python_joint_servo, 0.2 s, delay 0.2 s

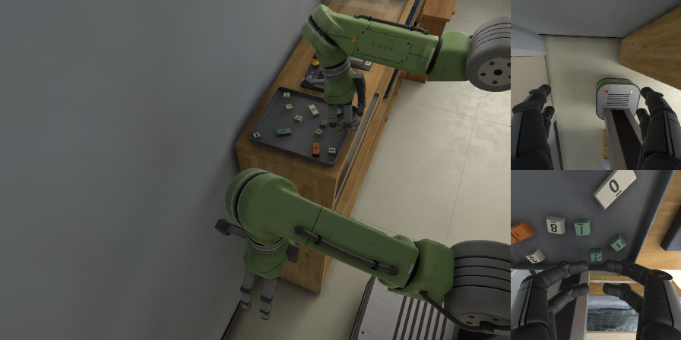R joints -3 -26 88 32 119 149 -151, 403 -182 27, -31 -1 -95, 5 -100 0, 18, tips 18 -17 130, 18 17 131, -18 17 131, -18 -17 131. L joints 7 -33 74 72 119 149 -159, 419 242 63, 0 0 -100, 0 -100 0, 126, tips 18 74 147, 18 -74 147, -18 -74 147, -18 74 147. Torso joints 756. Base. Camera 284 452 749, 31 -48 -82, -90 -43 -9
right.servo_j([-0.046, -0.446, 1.544, 0.559, 2.076, 2.605, -2.640])
right.gripper.move(0.018)
right.move_thumb(0.018, -0.017, 0.130)
right.move_index(0.018, 0.017, 0.131)
right.move_middle(-0.018, 0.017, 0.131)
right.move_ring(-0.018, -0.017, 0.131)
left.servo_j([0.130, -0.577, 1.291, 1.262, 2.072, 2.605, -2.770])
left.gripper.move(0.126)
left.move_thumb(0.018, 0.074, 0.147)
left.move_index(0.018, -0.074, 0.147)
left.move_middle(-0.018, -0.074, 0.147)
left.move_ring(-0.018, 0.074, 0.147)
torso.move(0.756)
base.move(0.000, 0.000, 0.000)

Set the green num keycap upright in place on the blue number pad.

right.servo_j([-0.047, -0.443, 1.497, 0.596, 2.102, 2.564, -2.614])
right.gripper.move(0.017)
right.move_index(0.018, 0.016, 0.131)
right.move_ring(-0.018, -0.016, 0.131)
